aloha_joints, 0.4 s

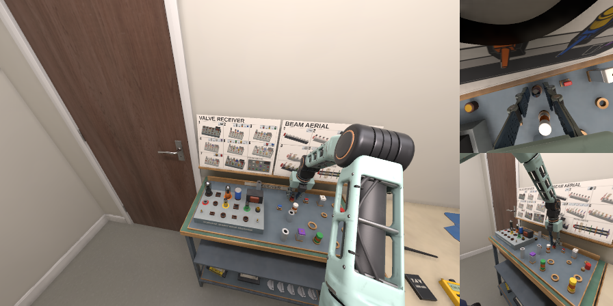R joints 15 47 9 89 -8 30 -3, 643 -87 52, 24 0 -97, -1 -100 0, 36. Torso joints 378. Base. Camera 8 151 714, 82 15 -55, 18 -98 0
[0.265, 0.827, 0.154, 1.559, -0.142, 0.529, -0.052, 0.26, 0.378, 0.000, 0.000, 0.000]

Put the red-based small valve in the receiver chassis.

[0.265, 0.827, 0.154, 1.559, -0.142, 0.529, -0.052, 0.10, 0.378, 0.000, 0.000, 0.000]
